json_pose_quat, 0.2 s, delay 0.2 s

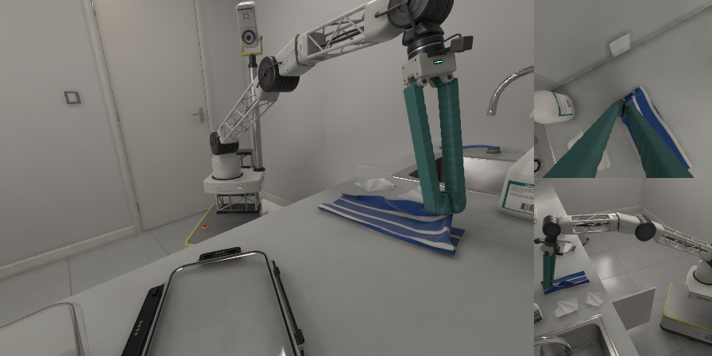R 1062 738 864, 22 14 -97, 16 -98 -11, 2. Camera 1571 406 1086, -95 -9 -30, -8 100 -5
{"arm": {"position": [1.062, 0.738, 0.864], "rotation": [0.063, -0.989, -0.076, -0.114], "gripper": 0.002}}

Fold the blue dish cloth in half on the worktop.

{"arm": {"position": [1.059, 0.745, 0.838], "rotation": [0.070, -0.993, -0.002, -0.098], "gripper": 0.042}}
